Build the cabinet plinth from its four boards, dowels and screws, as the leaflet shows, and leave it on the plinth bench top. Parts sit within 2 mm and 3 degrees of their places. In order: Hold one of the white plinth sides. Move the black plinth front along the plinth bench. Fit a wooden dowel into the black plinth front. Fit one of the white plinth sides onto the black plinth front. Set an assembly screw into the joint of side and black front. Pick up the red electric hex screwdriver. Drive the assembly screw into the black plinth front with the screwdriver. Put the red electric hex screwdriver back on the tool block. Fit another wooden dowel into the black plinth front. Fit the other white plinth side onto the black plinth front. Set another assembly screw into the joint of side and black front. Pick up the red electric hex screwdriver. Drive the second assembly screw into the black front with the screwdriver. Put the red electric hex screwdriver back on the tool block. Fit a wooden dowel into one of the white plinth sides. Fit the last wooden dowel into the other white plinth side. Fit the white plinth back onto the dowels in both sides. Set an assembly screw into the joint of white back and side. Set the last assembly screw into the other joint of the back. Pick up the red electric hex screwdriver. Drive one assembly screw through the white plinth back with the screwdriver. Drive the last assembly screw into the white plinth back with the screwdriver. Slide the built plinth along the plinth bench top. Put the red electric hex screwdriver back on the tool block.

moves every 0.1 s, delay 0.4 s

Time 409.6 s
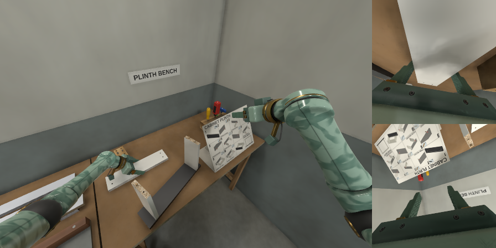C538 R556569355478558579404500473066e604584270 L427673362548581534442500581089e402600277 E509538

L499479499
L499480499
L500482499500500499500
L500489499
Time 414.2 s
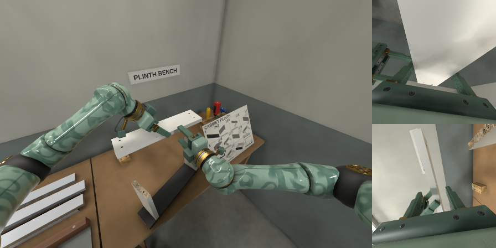C538 R494584343443500582500600500057e596571284 L475584351549580534443500582089e395574296 E509538

R490500514
R490499513
R494499508
hold
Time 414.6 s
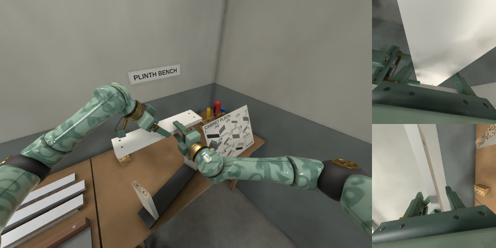C538 R488584352443500582500600500057e588570288 L475584351549580534443500582089e395574296 E509538

hold
R501499498500500500460
R500500499500500500460
R500500500500500500460
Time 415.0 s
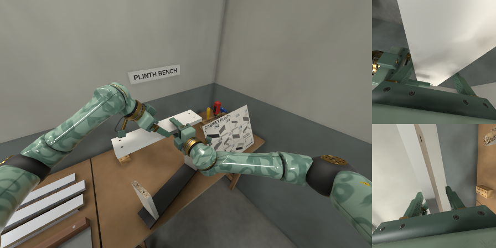C538 R486584356443500582500600500057e585569290 L475584351550580534443501582089e396574296 E509538

R500499499500500500476
hold
R500500499
hold
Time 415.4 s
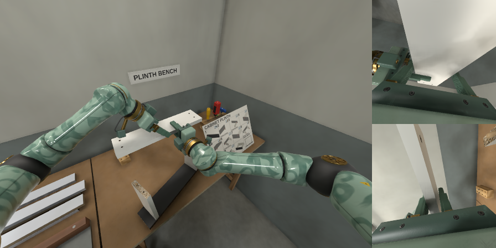C538 R486584355443500582500600500018e585569290 L475585351549581534443500582089e396574296 E509538

hold
L501498500500500499500
L501499501500500500520
L501499501
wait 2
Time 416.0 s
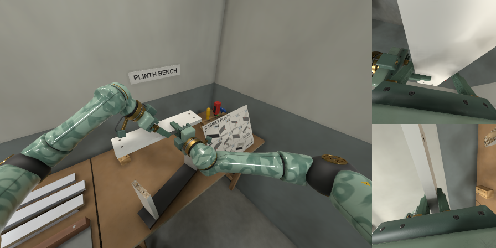C538 R486584355443501582501600500018e585569290 L475585351548581534443500582089e396573296 E509538

L500499498
L499493498
L497485497
L495481495
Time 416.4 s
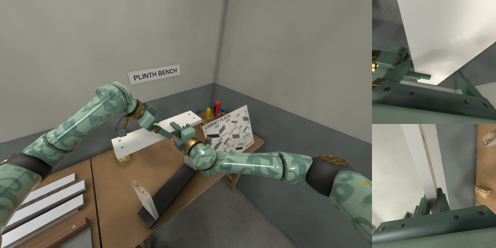C538 R486585355443501582501600499018e585569290 L475585351548581534443500582109e396573296 E509538

L492481493
L485482490
L480484486
L478485484
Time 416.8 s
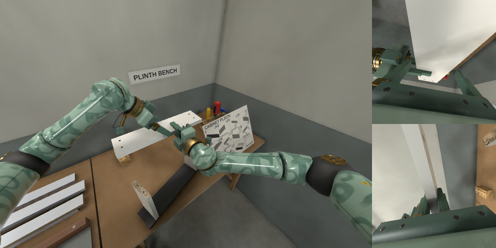C538 R486584355443501582501600500018e585569290 L474580350549581534443500582109e395571297 E509538

L479486484
L487491490
hold
hold
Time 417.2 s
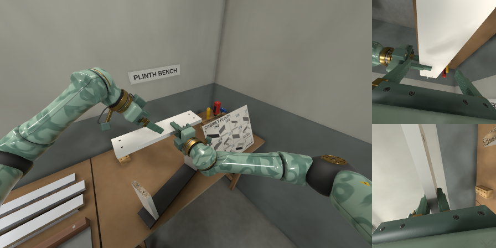C538 R486584355443501582501600500018e585569290 L468573346549580534443500582109e390566294 E509538

hold
L493492510
L484485523
L478487534500500501500e507497509
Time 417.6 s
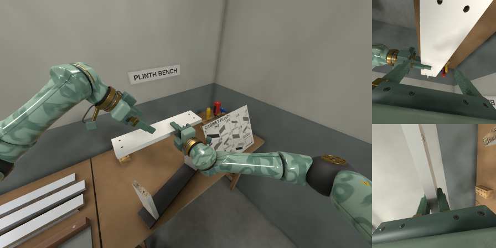C538 R486584355443501582501600500018e585569290 L463570343549580534443500582109e384562290 E509538

L474492541e510499511
L472497543e510501510
L472501543
L473510542
